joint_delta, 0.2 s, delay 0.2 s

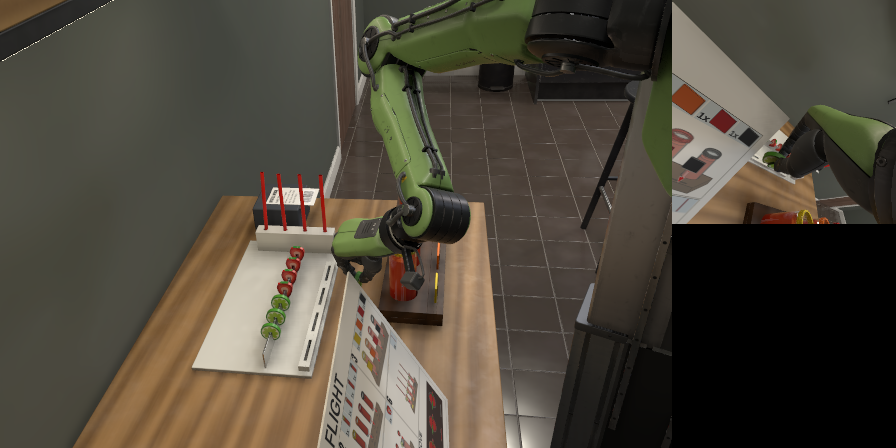R joints -59 57 137 -109 117, 91 -438 1053, -34 -20 -92, 16 -98 15, 0, tips 15 39 125, 16 56 126, 6 45 66, -10 42 58. Torso joints 933. Base. Camera 740 -48 1644, -70 -46 -55, -52 85 -6

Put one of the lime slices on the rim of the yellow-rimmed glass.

R494504501503506500t502508498i502491497m500500500r500500500 B446499527
